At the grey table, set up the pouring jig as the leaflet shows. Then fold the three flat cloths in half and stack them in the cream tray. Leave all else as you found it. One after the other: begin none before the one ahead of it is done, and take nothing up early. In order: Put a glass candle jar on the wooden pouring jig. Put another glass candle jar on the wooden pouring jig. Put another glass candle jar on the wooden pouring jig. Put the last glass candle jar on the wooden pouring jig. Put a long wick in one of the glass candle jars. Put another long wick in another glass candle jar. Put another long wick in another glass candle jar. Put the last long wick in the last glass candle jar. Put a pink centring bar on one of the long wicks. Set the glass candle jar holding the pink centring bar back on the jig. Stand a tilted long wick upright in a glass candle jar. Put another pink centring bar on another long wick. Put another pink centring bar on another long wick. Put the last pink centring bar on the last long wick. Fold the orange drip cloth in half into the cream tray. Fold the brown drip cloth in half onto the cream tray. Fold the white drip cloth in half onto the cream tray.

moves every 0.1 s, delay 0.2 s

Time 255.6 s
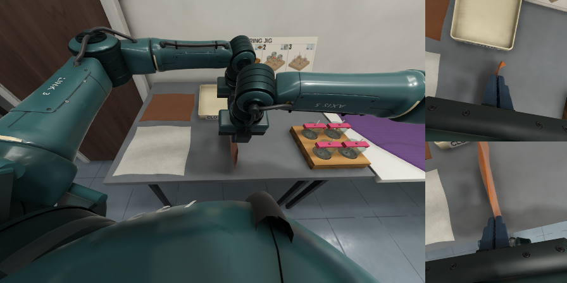C548 R518581324500594534600500500002e592527289 L518581368500594534600500501002e446527330 E517549

R500491500 L500491500
R500494500 L500494500
hold
L500499500
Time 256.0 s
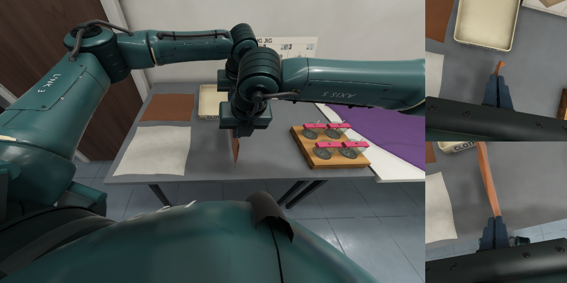C548 R518576324500594534600500500002e592525289 L518577368500594534600500501002e446526330 E517549

hold
hold
hold
hold
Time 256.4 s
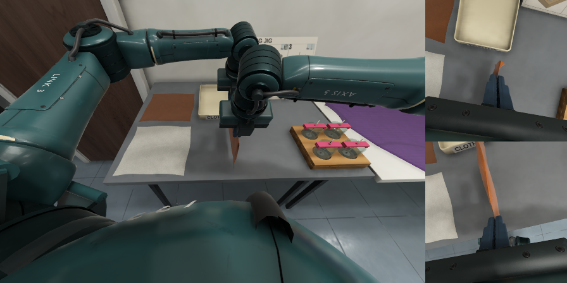C548 R518576324500594534600500500002e592525289 L518577368500594534600500501002e446526330 E517549

hold
B505503500
B516509500
B530516500
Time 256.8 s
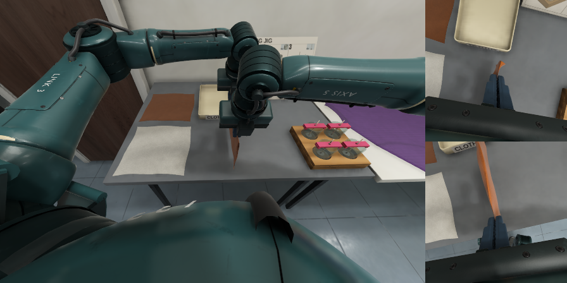C548 R518576325500594534600500500002e592525289 L518576368500594534600500501002e446526330 E517549

B541522501
B547525501
B547525500
B543523500
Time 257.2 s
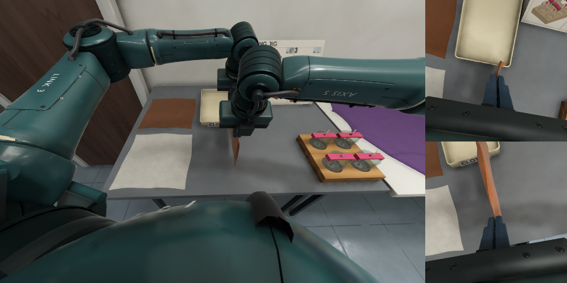C548 R518576324500594534600500500002e592525289 L518577368500594534600500501002e446526330 E517549

B533517500
B519510500
R500499498
hold
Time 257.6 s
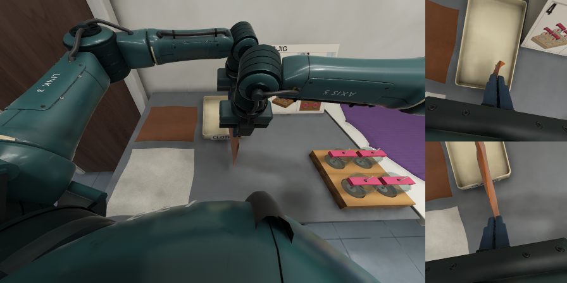C549 R518577324500594534600500500002e592525288 L518577368500594533600500501002e446526329 E517549

hold
hold
hold
hold
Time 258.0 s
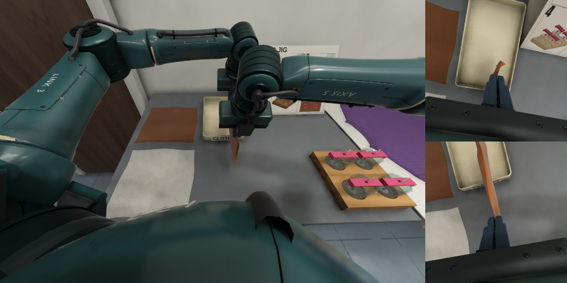C548 R518576324500594534600500500002e592525289 L518577368500594534600500501002e446526330 E517549

hold
hold
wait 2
R501500504 L501500504
R502499509501500500500 L501499509501500500500
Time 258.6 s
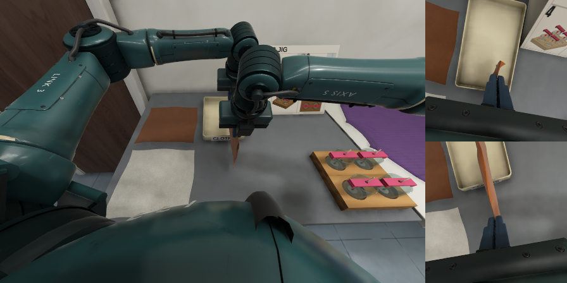C548 R518576324500594534600500500002e592525289 L518577368500594534600500501002e446526330 E517549

R503499514502499499500 L502499515502499499500
R503499519503499499500 L503498518503499499500
R504498522503500499500 L503498522503500499500
R504498524503499499500 L504498524503500499500
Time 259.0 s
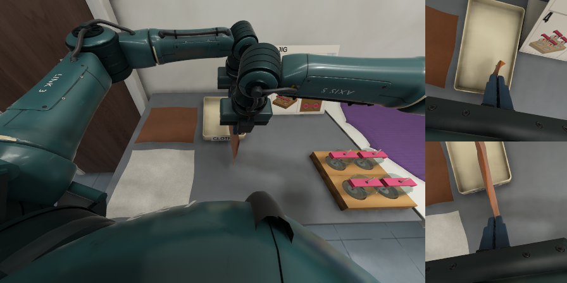C548 R519576329501593536600499501002e592525289 L518576373500593536600499502002e448526330 E517549

R504498525503499499500 L504498525503499499500
R505498525503499499500 L504497525503499499500
R505498525503499499500 L504497525504499499500
R505498525504499499500 L504497525504499499500
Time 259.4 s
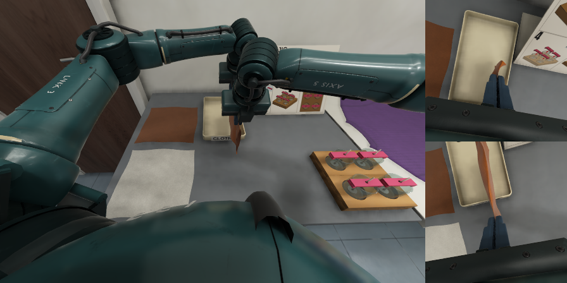C548 R521575340502592540600497502002e590525290 L520575383501592539600498502002e452527330 E517549

R505498525504499499500 L504498525504499498500
R505498525504499499500 L504498525505499498500e513499499
R506499525504500498500 L505500525504500498500
R506501524504500498500 L506500525504500498500
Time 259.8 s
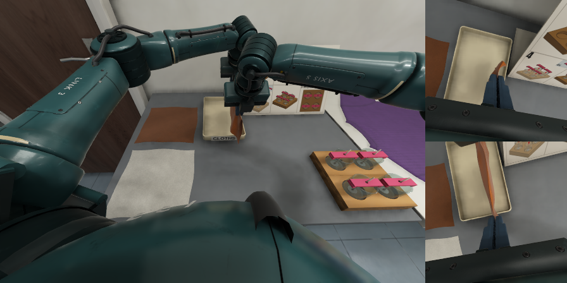C548 R523574351502590544600496503002e588526291 L521574394502590544600496504002e458528330 E517549

R506503524503499498500 L507503524504500498500
R507504523503499498500 L507504523503500498500
R507504520503500498500 L506504520503500498500
R506504516503500498500 L506503517503500498500
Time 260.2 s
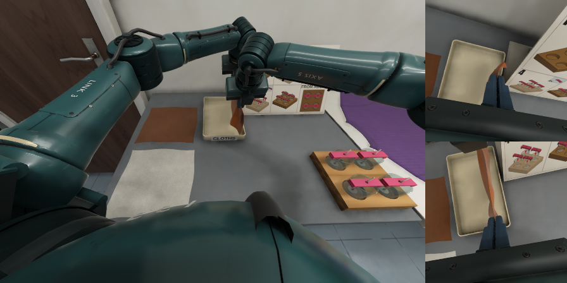C548 R525575361504587549600493504002e585527292 L524575405504587549600493503002e467531328 E517549

R504503512503500499500 L504503513503500499500
R503502509502500499500 L503502509502499499500
R502500505
L501500501
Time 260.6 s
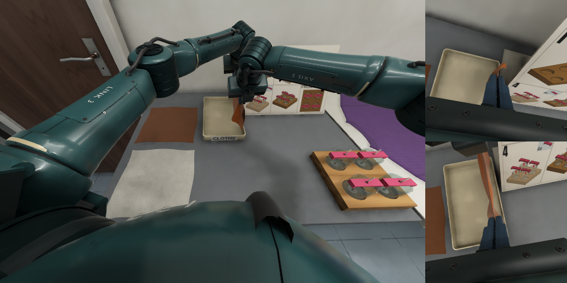C548 R527577368506585552599491503002e583528293 L526577412506585552600491503002e474533326 E517549

hold
hold
hold
hold
R500500499
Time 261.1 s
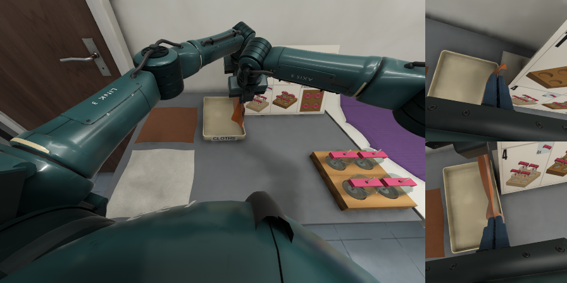C548 R528577369507585552599490504002e583528293 L526577412506585552599490504002e475533326 E517549

hold
hold
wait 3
R500501500499500500500 L500501500
R500502499498500500500 L500502500
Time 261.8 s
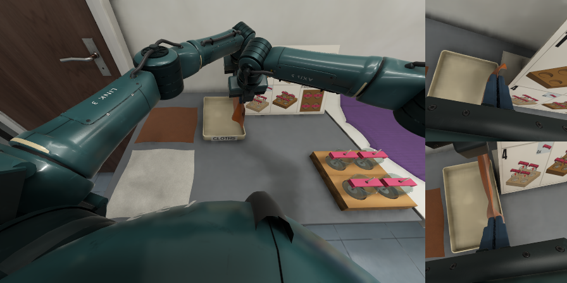C548 R528577369507585552599490503002e584528293 L526577412506585552599490504002e474533326 E517549

R500503499496500500500 L501504500499501500500
R501505500495501500500 L501505500498501500500
R501506500495501500500 L501506500498500500500
R501506499494501500500 L502506500498500500500
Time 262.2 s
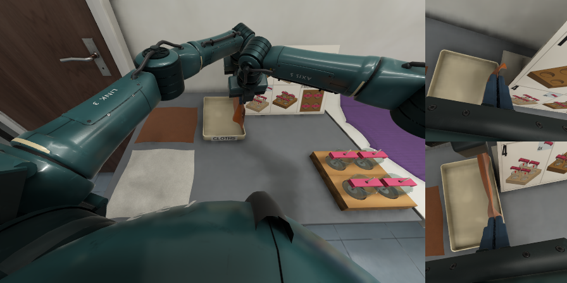C548 R528578369507587548599490503002e582529293 L526578412507586551599490503002e476534326 E517549

R501505499494500500500 L502505500498500500500
R501506499494500500500 L501505500498500500500
R501505500495501499500 L501505500
R500504500495501499500 L501505500499501500500
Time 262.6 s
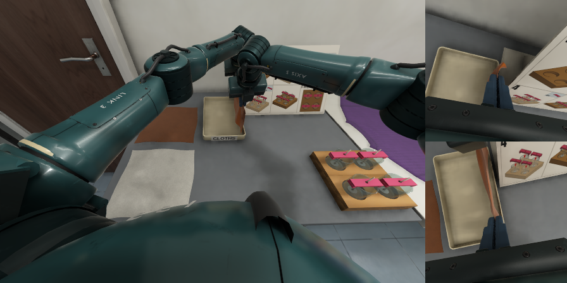C548 R528581368507591540599490504002e580530294 L527580412507587548599490504002e481535324 E517549

R501503500 L500504500
R501502500498500500500 L500503499499500500500e512501494
R501501500
hold
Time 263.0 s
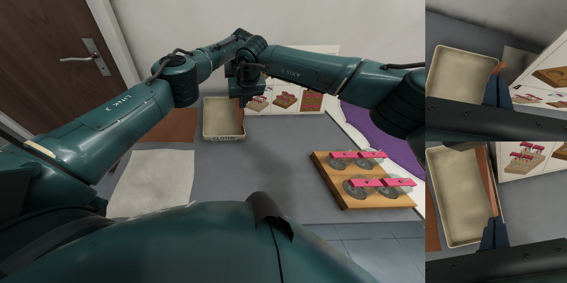C548 R529582368508593535599490503002e577531295 L527582412507588547599490503002e485536322 E517549

hold
hold
hold
hold
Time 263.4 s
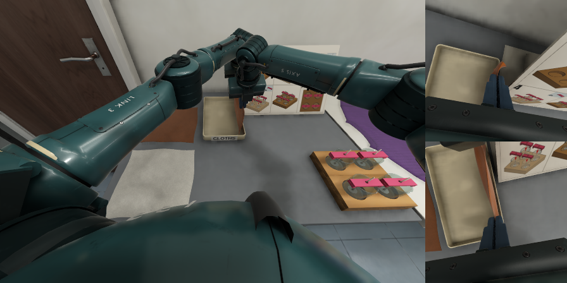C548 R529582368508593535599490503002e577531295 L527582412507588547599490503002e485536322 E517549

hold
hold
hold
R499502500 L500502500
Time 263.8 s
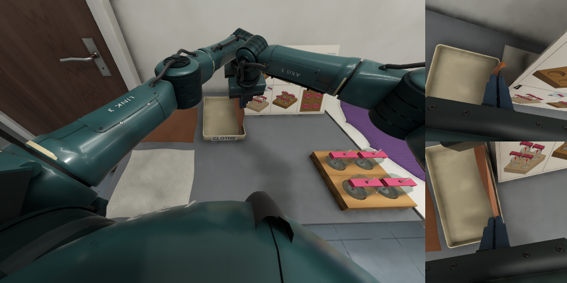C548 R529582368508593535599490503002e577531295 L527582412507588547599490503002e485536322 E517549

R498504500 L499504501
R497507500 L497507501
R496509500499500500500 L496509500
R494510500 L494510501
R493510500 L493510500499500499500
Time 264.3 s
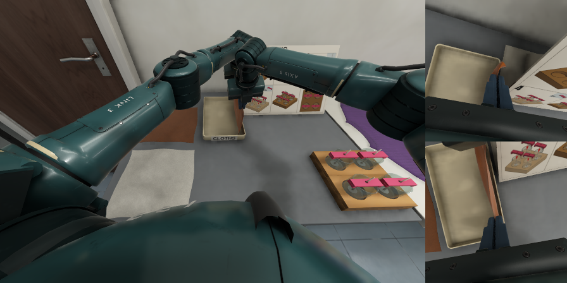C548 R528584368508593535599490503002e576532296 L526584412507588547599490503002e481537324 E517549

R492510500500500499500 L492509500
R491509500500500498500 L491509500500500498500
R491509500 L491509500
R491509500500500498500 L491509500499500498500
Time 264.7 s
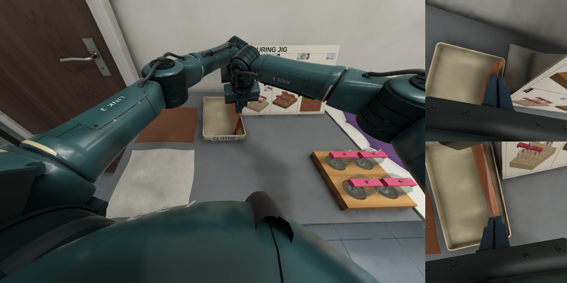C548 R525589368509594534599489503002e572534296 L523589412508588546599489504002e473539327 E517549

R491509500501500498500 L492508500
R491508500 L491508500499501498500
R491508500500500499500 L491509500499501498500
R491508500500500498500 L490509500499500498500
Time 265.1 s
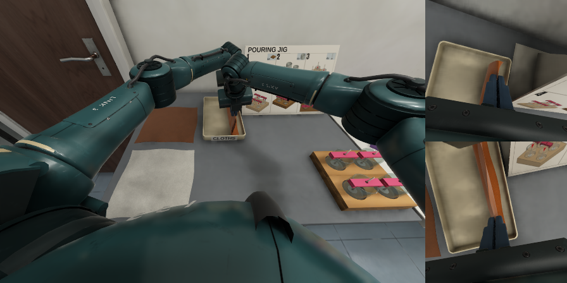C548 R521593368512593535599486503002e568536297 L519592412510588546599487503002e466541329 E517549

R491508500 L491508500
R490508500501500498500 L491508500499500499500
R491508500 L491508500499500499500
R490508500500499499500 L491508500499500498500
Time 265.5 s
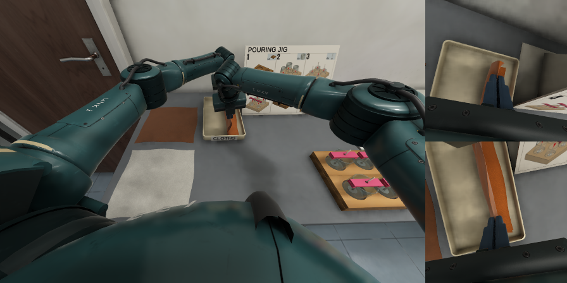C548 R517596368514593535599484503002e563538298 L515596412513589545599484503002e461543330 E517549

R491508500500499499500 L490508501
R490509500501500499500 L490508500499501499500
R491509500502500499500 L490508500
R490508500 L490508500499500499500
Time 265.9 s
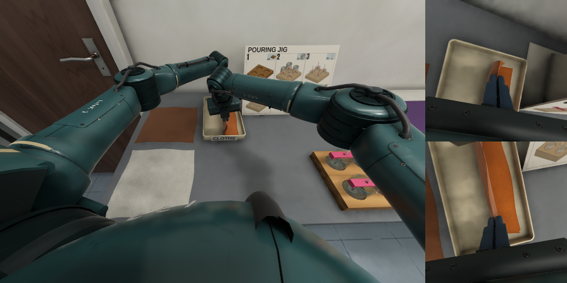C548 R512600368515592536598483504002e559540298 L511600412515589543598482503002e456545330 E517549

R490507500501500499500 L490508500e490502500
R490507500501500498500 L490508500500500499500e491500502
R490508500502499499500 L490508500500500499500
R490508500502499499500 L491507500
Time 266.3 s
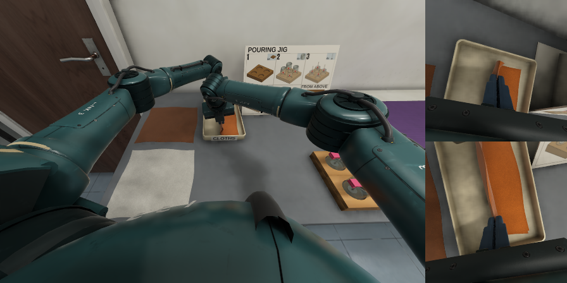C548 R508603368516591537598481503002e554542298 L507603412516589542598481503002e451546330 E517549

R490508500 L491508501499500499500
R491507500501500499500 L491507500499500498500
R492506500502500499500 L491507500
R493505500 L493506500
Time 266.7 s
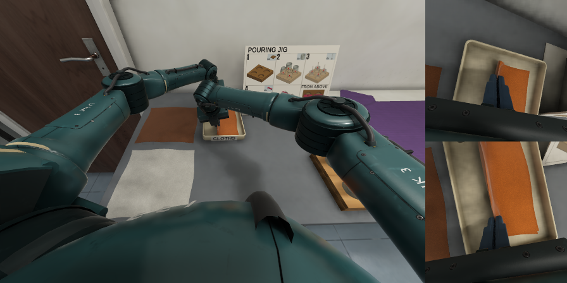C548 R504607368517590539598480504002e549544297 L503607412517589542598480503002e448548330 E517549

R495504500 L495504500
R497503500 L496503500
R498502500
hold
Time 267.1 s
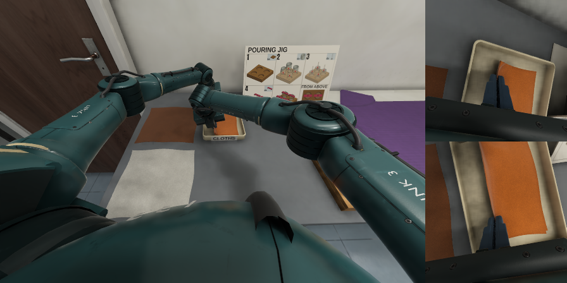C548 R501609368518589541598479503002e547545297 L500609412518589542598479503002e445549330 E517549

hold
hold
R500500500500500499514 L500500500500500499514
hold
hold
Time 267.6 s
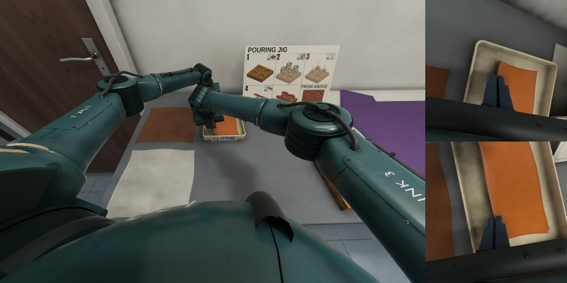C548 R501609368518589541598478503002e546545297 L499609412518589542598478503004e445549330 E517549

hold
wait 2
R497499500501500501500 L497499500500500501500
R495497500 L495497500
R493494500501500501500 L493495500500500501500
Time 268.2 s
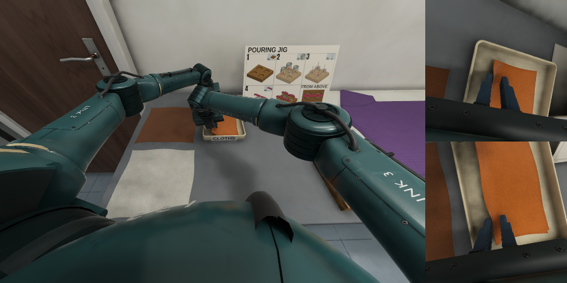C548 R501609368519589541598478503016e546545297 L499609412519589542598478503016e445549330 E517549

R491492500501500502503 L492492500500500502503
R494489500501500504500 L493489500501500504500
R497487500500500505500 L496486500501500505505
R499486501500500504500 L499485500501500504500
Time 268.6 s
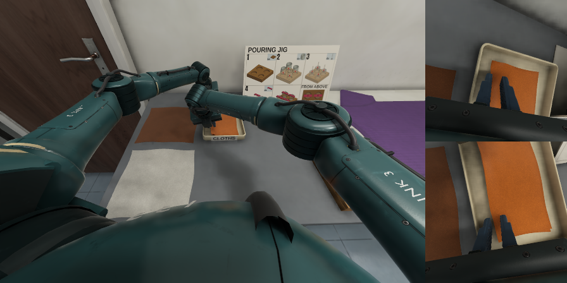C548 R497606368516589542598481503019e546544297 L496606412516589542598481503019e442547330 E517549

R500485501500500504507 L502485500501500504506
R503486501500500504500 L504486501502500504500
R507487502499500504506 L507487502502500504506
R508489503499500504500 L510489503501500504500
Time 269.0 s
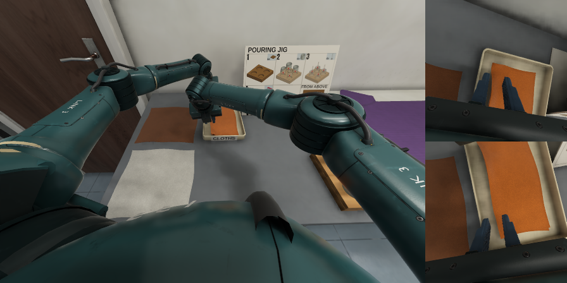C548 R497600368510590543599487503026e550540297 L496600412510590543599487503027e444543331 E517549

R510490503499501504506 L511491503501501504505
R510491503499501503500 L512490503502501504500
R510490503500501503506 L511490503502501503506
R511490503500501503500 L511490504501500503500
